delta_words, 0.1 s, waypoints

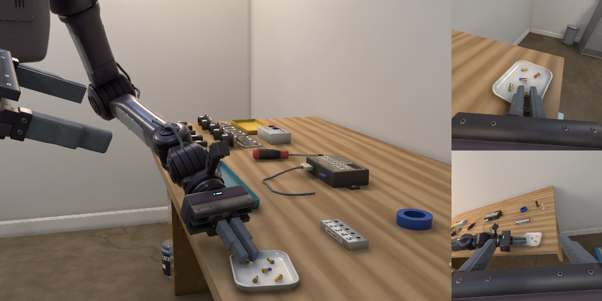R -145 70 490, 79 35 50, 42 28 -86, 110. L 26 314 686, 45 46 -76, -86 0 -51, 9. Camera 334, 0 22 98, 100 1 0

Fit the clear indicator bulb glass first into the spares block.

R right 0 tipaway 0 L right 1 tipaway 0 close 3
